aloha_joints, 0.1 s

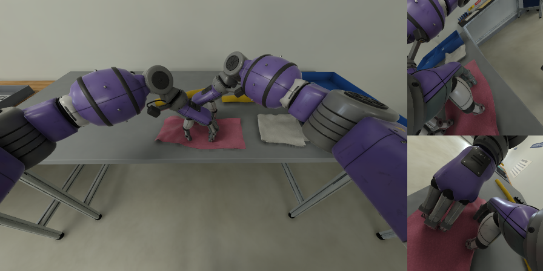R joints 111 15 -77 51 109 -70 -60, 621 6 877, 0 3 -100, 0 100 3, 55, tips 15 12 124, 21 82 125, 4 82 125, -13 83 121. L joints 107 32 -77 87 101 -65 -41, 528 12 876, 0 -1 -100, 1 100 -1, 54, tips 15 -12 124, 21 -81 125, 4 -82 125, -13 -82 121. Torso joints 358. Base. Head 0 46. Camera 187 0 1238, 70 0 -72, 0 -100 0
[1.861, 0.556, -1.347, 1.523, 1.770, -1.126, -0.723, 0.57, 0.015, -0.012, 0.124, 0.021, -0.081, 0.125, 0.004, -0.082, 0.125, -0.013, -0.082, 0.121, 1.933, 0.261, -1.346, 0.893, 1.894, -1.222, -1.055, 0.57, 0.015, 0.012, 0.124, 0.021, 0.082, 0.125, 0.004, 0.082, 0.125, -0.013, 0.083, 0.121, 0.358, 0.000, 0.000, 0.000, 0.000, 0.800]

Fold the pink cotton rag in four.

[1.859, 0.556, -1.347, 1.521, 1.771, -1.125, -0.726, 0.56, 0.015, -0.014, 0.124, 0.021, -0.079, 0.125, 0.004, -0.079, 0.125, -0.013, -0.080, 0.122, 1.932, 0.260, -1.346, 0.890, 1.895, -1.222, -1.057, 0.56, 0.015, 0.014, 0.124, 0.021, 0.079, 0.125, 0.004, 0.080, 0.126, -0.013, 0.080, 0.121, 0.358, 0.000, 0.000, 0.000, 0.000, 0.798]
